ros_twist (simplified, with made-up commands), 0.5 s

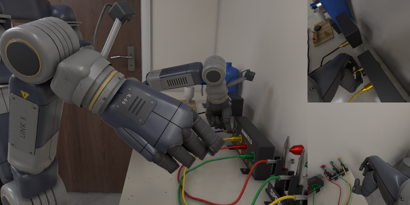R 482 -351 1021, 52 48 -71, 68 -73 0, 16, tips 17 25 106, 17 69 107, 6 43 74, -10 40 66, -21 40 59. L 656 65 846, 24 -32 -92, -7 -95 32, 0, tips 18 -40 105, 18 -63 107, 6 -45 63, -11 -43 56, -22 -42 51. Base. Camera 434 -664 1179, -3 96 -29, 100 4 0

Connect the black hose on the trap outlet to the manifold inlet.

right_twist: {linear: {x: 0.000, y: 0.000, z: 0.000}, angular: {x: 0.00, y: 0.00, z: 0.00}}
right_gripper: {position: 0.017}
right_thumb: {thumb_x: 0.000, thumb_y: 0.000, thumb_z: 0.000}
right_index: {index_x: 0.000, index_y: 0.000, index_z: 0.000}
right_middle: {middle_x: 0.000, middle_y: 0.000, middle_z: 0.000}
right_ring: {ring_x: 0.000, ring_y: 0.000, ring_z: 0.000}
right_little: {little_x: 0.000, little_y: 0.000, little_z: 0.000}
left_twist: {linear: {x: 0.006, y: -0.003, z: -0.003}, angular: {x: 0.00, y: 0.00, z: 0.00}}
left_gripper: {position: 0.001}
left_thumb: {thumb_x: 0.000, thumb_y: 0.000, thumb_z: 0.000}
left_index: {index_x: 0.000, index_y: 0.000, index_z: 0.000}
left_middle: {middle_x: 0.000, middle_y: 0.000, middle_z: 0.000}
left_ring: {ring_x: 0.000, ring_y: 0.000, ring_z: 0.000}
left_little: {little_x: 0.000, little_y: 0.000, little_z: 0.000}
cmd_vel: {linear: {x: 0.000, y: 0.000}, angular: {z: 0.000}}
